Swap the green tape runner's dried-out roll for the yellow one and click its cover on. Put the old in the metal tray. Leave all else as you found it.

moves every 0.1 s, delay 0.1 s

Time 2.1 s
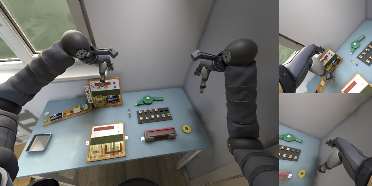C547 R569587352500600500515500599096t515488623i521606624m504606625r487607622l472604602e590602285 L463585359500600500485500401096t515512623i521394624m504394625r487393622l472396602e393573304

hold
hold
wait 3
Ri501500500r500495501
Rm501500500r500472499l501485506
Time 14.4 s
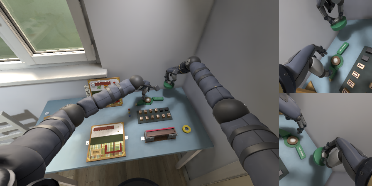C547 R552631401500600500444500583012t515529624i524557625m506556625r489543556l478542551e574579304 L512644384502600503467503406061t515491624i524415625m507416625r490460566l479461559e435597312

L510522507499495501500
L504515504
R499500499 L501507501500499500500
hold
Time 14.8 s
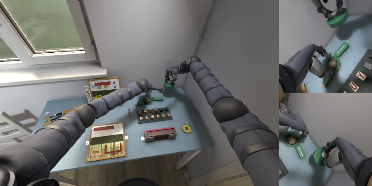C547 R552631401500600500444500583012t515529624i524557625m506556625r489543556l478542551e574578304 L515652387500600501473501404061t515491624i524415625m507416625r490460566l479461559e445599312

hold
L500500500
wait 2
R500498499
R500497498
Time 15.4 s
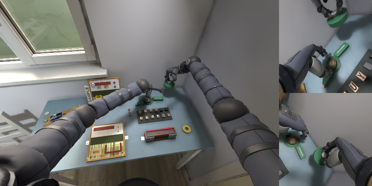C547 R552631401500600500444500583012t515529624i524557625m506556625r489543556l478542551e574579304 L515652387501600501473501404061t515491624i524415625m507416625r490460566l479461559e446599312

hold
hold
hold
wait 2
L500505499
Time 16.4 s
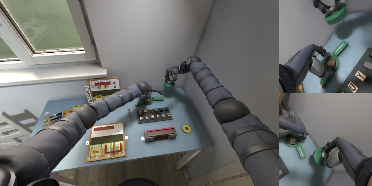C547 R552630401500600500444500583012t515529624i524557625m506556625r489543556l478542551e575579304 L516656387501600501473501404061t515491624i524415625m507416625r490460566l479461559e447600311

L500509500
L500505500
hold
hold
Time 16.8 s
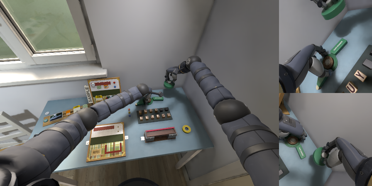C547 R552630401500600500444500583012t515529624i524557625m506556625r489543556l478542551e575579304 L515660387501600501473501404061t515491624i524415625m507416625r490460566l479461559e448601310

Lt500495500i500505500m500504500
Lt500487500i500512500m500512500
Lt500497500i499501500m500501500
Lt500493499i499502500m500503499r500500498l500500499
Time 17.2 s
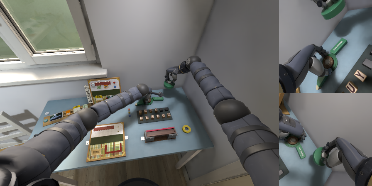C547 R552630401500600500444500583012t515529624i524557625m506556625r489543556l478542551e575579304 L515660387501600501473502404046t515484625i524423625m507423626r490460566l479461559e448601310

Lt501490499i499503500m500503499r500500497l500500497
Lt501488498i500507499m499507498r500500497l501500497
Lt500492499m500504499r500500497
Lt500491498i500506499m500505499r500500497l501499498
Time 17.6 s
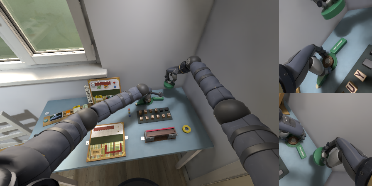C547 R552630401500600500444500583012t515529624i524557625m506556625r489543556l478542551e575579304 L515660387501600501473501404043t515481624i524423625m506424625r490460563l479460557e447601310

L500499500t500490499i499506500r500500497l500500498
L500495500r500500497l500500498
L500491500r500500497l500500498
L500489500
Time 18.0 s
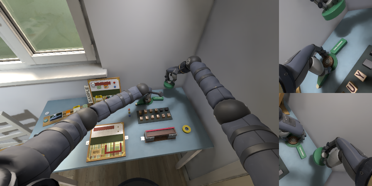C547 R552631401500600500444500583012t515529624i524557625m506556625r489543556l478542551e575579304 L515659387501600501473501404042t515481624i524423626m507424625r490460560l479460554e447601310

L500489500t501489498r500499498l500499498
L500493500
hold
Rt503520493m500491495 Lr499499499l500499499
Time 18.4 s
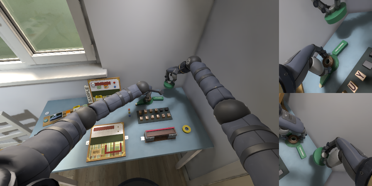C547 R552630401500600500444500583012t515529624i524557625m506556625r489543556l478542551e575579304 L515656387501600501473501404042t515481624i524423626m507424625r490459558l479459552e446600311

hold
hold
Li499507499r500499499
hold
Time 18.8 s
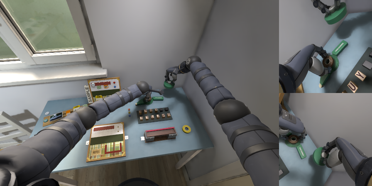C547 R552630401500600500444500583012t516529624i524557625m506556625r489543556l478542551e575579304 L515656387501600501473501404042t515481624i523423626m507424625r490458557l478458551e446600311

hold
L500492499500498500500e497495503
L499483497500497500500
L496475491500495500500
L492473484500494500500
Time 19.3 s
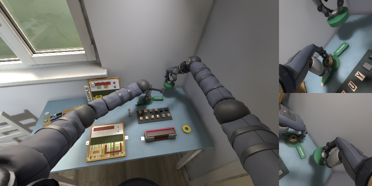C547 R552631401500600500444500583012t516529624i524557625m506556625r489543556l478542551e575579304 L515651386501600502477502403042t515481624i523423626m507424625r490458556l478458551e445599312

L483474477500493500500
L476479471499492500500
L468484468499491500500
L463488467499491501500
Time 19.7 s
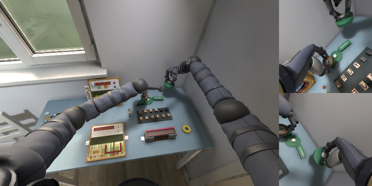C547 R552631401500600500444500583012t516529624i524557625m506556625r489543556l478542551e575579304 L507640375501600502488502401042t515481624i523423626m507424625r490458556l478458551e435600310

L459492467500491501500e461503485
L457494468500491500500
L456497469499490500500
L456498471499490501500
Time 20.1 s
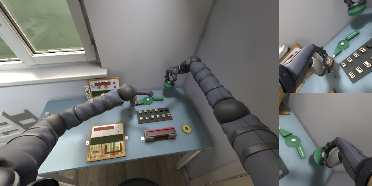C547 R552631401500600500444500583012t516529624i524557625m506556625r489543556l478542551e575579304 L489637361501600503502502400042t515481624i523423626m507424625r490458556l478458551e418602303

L455499472499490501500
L454500472499491500500
L454500473499491500500e461490475
L454501474499490500500e462485475
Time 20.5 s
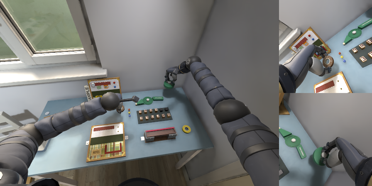C547 R552631401500600500444500583012t516529624i524557625m506556625r489543556l478542551e575579304 L470636349500600502516502401042t515481624i523423626m507424625r490458556l478458551e402602292

L453502475499490501500
L453502476500491501500
L453502477500491500500
L453503477500491500500
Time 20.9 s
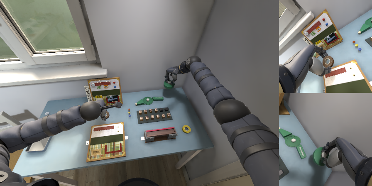C547 R552631401500600500444500583012t516529624i524557625m506556625r489543556l478542551e575579304 L450637338500600502530502405042t515481624i523423626m507424625r490458556l478458551e386594280

L453504477499490500500
L453504478499490500500
L453504479500491500500
L452505480500491501500
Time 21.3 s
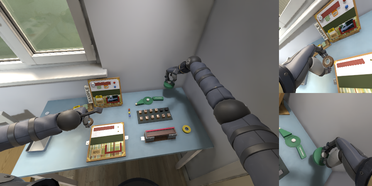C547 R552631401500600500444500583012t516529624i524557625m506556625r489543556l478542551e575579304 L429639328500600502544501410042t515481624i523423626m507424625r490458556l478458551e372578267

L452506481499491501500t502489498m500504500r500499499
L452506481499490500500
L451507482500490500500
L451508483500490500500
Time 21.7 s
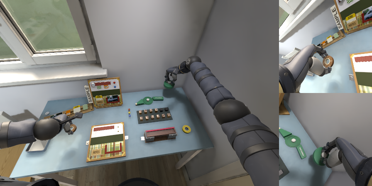C547 R552631401500600500444500583012t516529624i524557625m506556625r489543556l478542551e575579304 L408641320500600501556501417042t516481624i523423626m507424625r490457556l478458551e366554260

L451509484500491500500e502464494
L450510485500491500500
L450511487500490501500
L451513488500490501500
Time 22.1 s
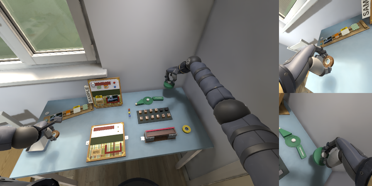C547 R552631401500600500444500583012t516529624i524557625m506556625r489543556l478542551e575579304 L386646313500600501567501426042t516481624i523423626m507424625r490457556l478458551e366537258

L455514491500491500500
L461514494500493500500
L472512497500495501500
L482508499499496501500
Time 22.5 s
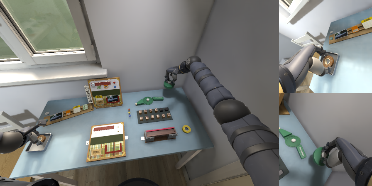C547 R552631401500600500444500583012t516529624i524557625m506556625r489543556l478542551e575579304 L368652309499600501576502434042t516481624i523423626m507424625r490457556l478458551e367535257

L492504500
L498501500500499500500
hold
L500499500
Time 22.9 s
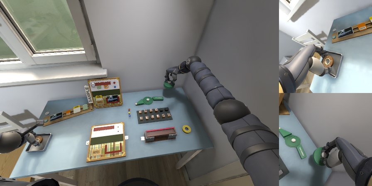C547 R552631401500600500444500583012t516529624i524557625m506556625r489543556l478542551e575579304 L365654309499600501577501437042t516481624i523423626m507424625r490457556l478458551e366536257

hold
hold
Lt500490498
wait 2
L500506499
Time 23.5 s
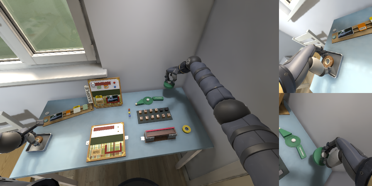C547 R552631401500600500444500583012t516529624i524557625m506556625r489543556l478542551e575579304 L365653309499600501577501437042t515481624i523423626m507424625r490457556l478458551e367536257

L500512499
L500514499
L501512499
L501510499
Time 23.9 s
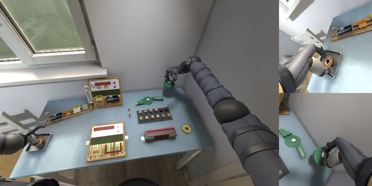C547 R552631401500600500444500583012t516529624i524557625m506556625r489543556l478542551e575579304 L365658309499600501577501437042t515481624i523423626m507424625r490457556l478458551e366540258

L500508499
L500505500
Rt501520493m499492496 Lt500492499i500505499m500503499
Lt500497500i500501500m500501500
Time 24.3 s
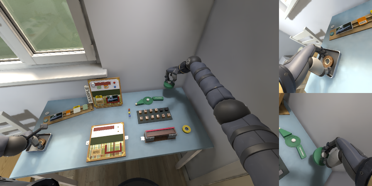C547 R552631401500600500444500583012t516529624i524557625m506556625r489543556l478542551e575579304 L365661309499600501577502437042t515481624i523423626m507424625r490457556l478458551e365544258

Lt500501500i500499500m500499500
Lt500502500i500498500m500498500
Lt500503500i500496500m500496500
hold
Lt500503500i500499500r500501501l500501501
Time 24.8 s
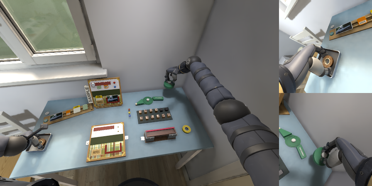C547 R552631401500600500444500583012t515529624i524557625m506556625r489543556l478542551e575579304 L365661309499600501577501437048t515484624i524420626m507421625r490457556l478458551e366544258

Lr500501502l500500503
Lr500502506l501502505
Lr500501504l500501503
Lr500503504l501502504
Lr500502503
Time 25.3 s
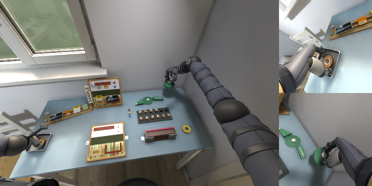C547 R552631401500600500444500583012t515529624i524557625m506556625r489543556l478542551e575579304 L365661309499600501577501437051t515486624i524420626m507420625r490459561l478460555e366544258

Lr500501503l501501503
L500498500
L500492500r500499502l500500502
L501485500t500504500i500496500m500496500
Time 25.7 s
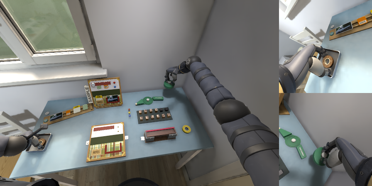C547 R552631401500600500444500583012t515529624i524557625m506556625r489543556l478542551e575579304 L365661309499600501577501437051t515486624i524420626m507420625r490461564l479461559e366543258

L507482500500502500500t500505500m500495500
L514481501500505500500i500496500r500499501
L526481503500508500500
L537481504500511500500
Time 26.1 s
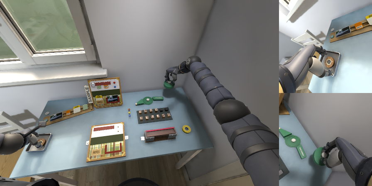C547 R552631401500600500444500583012t515529624i524557625m506556625r489543556l478542551e575579304 L368654309499600501575502434059t514490624i524416626m507416625r490460565l479461560e366537257

L545483504500512500500
L549486505500513500500
L551489505500513499500
L552490505500513499500
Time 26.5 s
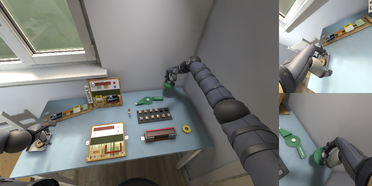C547 R552631401500600500444500583012t515529624i524557625m506556625r489543556l478542551e575579304 L386646311498600501563502422060t514491624i524415626m507415625r490460566l479461560e367535257

L552491506500513500500
L552493506500513500500
L552494505500513499500
L552494505500513499500
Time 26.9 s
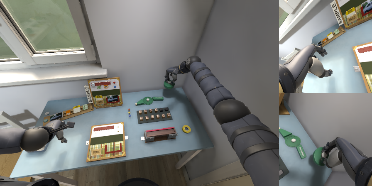C547 R552631401500600500444500583012t515529624i524557625m506556625r489543556l478542551e575579304 L409642314499600501546502411061t514491624i524415626m507415625r490460566l479461560e366545259

L552495505500513500500
L552495506500513500500
L552495506500513500500
L552496505500513500500
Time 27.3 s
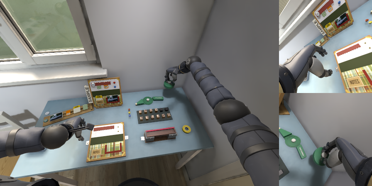C547 R552631401500600500444500583012t515529624i524557625m506556625r489543556l478542551e575579304 L432640316499600501528501404061t514491624i524415626m507415625r490460566l479461560e367566262

L553497505501513500500
L553497505501513499500
L552497506500513499500
L552497506500514500500
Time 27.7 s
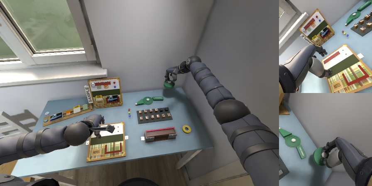C547 R552631401500600500444500583012t515529624i524557625m506556625r489543556l478542551e575579304 L454638319500600502509502400061t514491624i524415626m507415625r490460566l479461560e378591270

L552498505500513500500
L552498505500513500500
L552498505500513500500e541520527
L552498506500513499500e541515526
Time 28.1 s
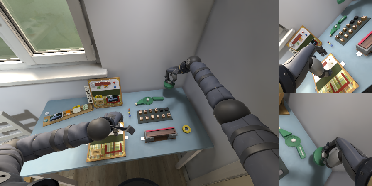C547 R552631401500600500444500583012t515529624i524557625m506556625r489543556l478542551e575579304 L477637321500600501488501401061t514491624i524415626m507415625r490460566l479461560e396606280

Rt501520494m500491496 L553499506500513499500e541512524
L553499505500513500500e542509522
L552499505500513500500e541506520
L552500505500513499500e540503518
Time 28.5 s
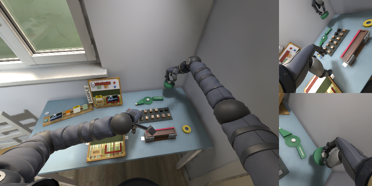C547 R552631401500600500444500583013t515529624i524557625m506556625r489543556l478542551e575579304 L500637324500600501469501405061t514491624i524415626m507415625r490460566l479461560e415611292

L552500505500513499500
L552500505501513499500
L552501506501513499500
L552503505500513500500
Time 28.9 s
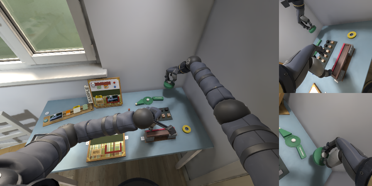C547 R552631401500600500444500583013t515529624i524557625m506556625r489543556l478542551e575579304 L523637326500600501451501413061t514491624i524415626m507415625r490459566l479461560e433612299

L552503505500513500500
L551504505500513499500e538490510
L551506506500513499500
L550508506500513499500
